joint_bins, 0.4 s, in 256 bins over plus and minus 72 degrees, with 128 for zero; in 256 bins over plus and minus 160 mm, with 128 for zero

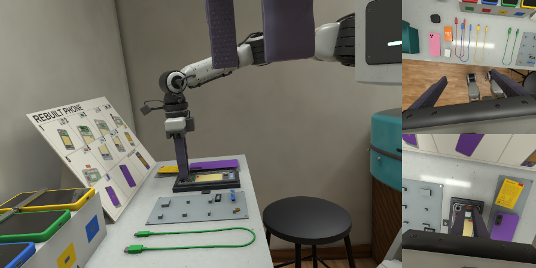R joints 105 72 -117 93 -86 77 -147, 443 -455 35, 0 0 -100, -23 -97 0, 19. L joints 133 29 -103 90 -53 99 -120, 422 126 326, 0 0 -100, 0 -100 0, 128. Torso joints 274. Camera 494 344 313, -14 -97 -21, -98 16 -11

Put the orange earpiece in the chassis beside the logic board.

128 128 128 128 128 128 128 68 128 128 128 128 128 128 128 255 128
